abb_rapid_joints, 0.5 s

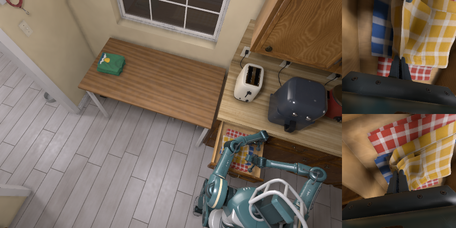R joints 102 20 -119 115 -110 57 -76, 410 -24 809, 28 13 -95, 1 99 14, 3. L joints 90 -5 -111 48 -77 84 -127, 534 -6 802, -9 14 -99, 0 99 14, 4. Torso joints 316. Base. Camera -89 476 2278, 40 13 -91, 35 -94 2
T_ROB_R: MoveAbsJ [102.1,20.2,-119.0,115.4,-109.7,57.2,-76.2], vmax, fine, tool0;
T_ROB_R: g_MoveTo 3.4;
T_ROB_L: MoveAbsJ [89.6,-5.5,-110.6,48.1,-77.4,84.1,-127.4], vmax, fine, tool0;
T_ROB_L: g_MoveTo 3.6;
Set_torso [316.1];
Set_base [0.0,0.0,0.0];

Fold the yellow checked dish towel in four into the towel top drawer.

T_ROB_R: MoveAbsJ [101.7,23.0,-120.5,116.6,-111.6,55.7,-78.3], vmax, fine, tool0;
T_ROB_R: g_MoveTo 5.8;
T_ROB_L: MoveAbsJ [88.7,-7.2,-110.6,45.5,-77.3,84.2,-126.8], vmax, fine, tool0;
T_ROB_L: g_MoveTo 5.9;
